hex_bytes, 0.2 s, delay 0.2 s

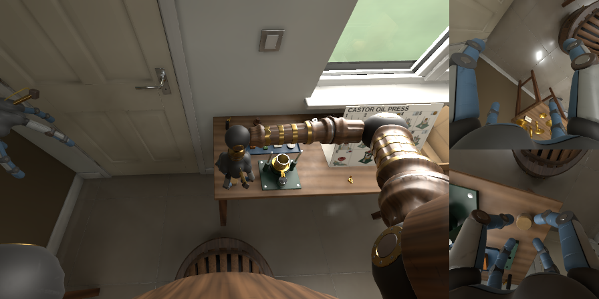R 42 782 360, 0 100 0, -89 0 46, 65, tips 0 -43 178, 43 0 179, 0 42 179, -43 0 179. L -629 539 363, 0 100 0, 100 0 5, 195, tips 0 110 179, 110 0 179, 0 -110 179, -110 0 179. Base. Camera 854, 0 84 54, 100 0 0

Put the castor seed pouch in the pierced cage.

8018008A6800800800A9F800800800800800800800800800800800800800800800800800800000800800800800800800800800800800800800800800800
